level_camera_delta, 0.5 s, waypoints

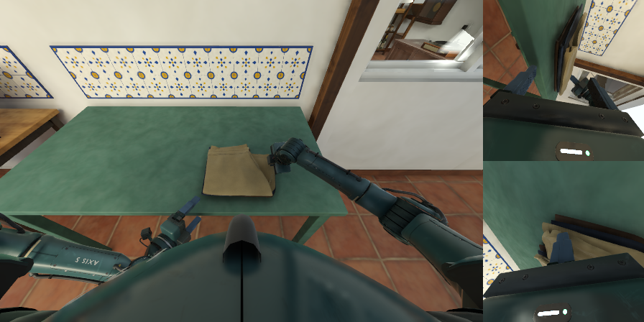R 134 528 462, -10 86 50, 14 51 -85, 0. L -152 526 247, 46 23 86, 12 -97 20, 99. Base. Head 0 48. Camera 1382, 0 74 67, 100 0 0

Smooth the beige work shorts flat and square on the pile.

R500503500500500500500 B500500500
